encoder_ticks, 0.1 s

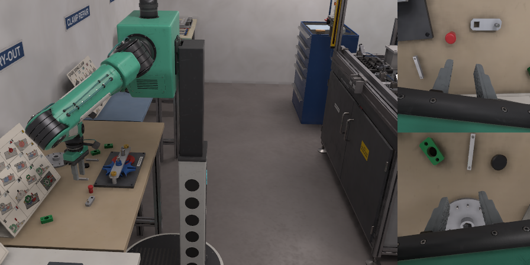R joints 33 26 -68 104 -140 93 50, 439 -79 91, -1 0 -100, -27 96 0, 48. L joints 58 53 -109 124 46 -68 -111, 336 224 102, -1 0 -100, 26 96 -1, 34. Torso joints 905. Base. Camera -230 1693 1009, 4 -90 -43, -100 -5 1
2419,2349,1278,3230,459,3103,2621,48,2709,2650,807,3463,2574,1278,781,34,905,0,0,2048

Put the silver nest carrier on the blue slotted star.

2460,2308,1283,3126,475,3074,2561,48,2709,2651,807,3463,2573,1278,780,34,905,0,0,2048
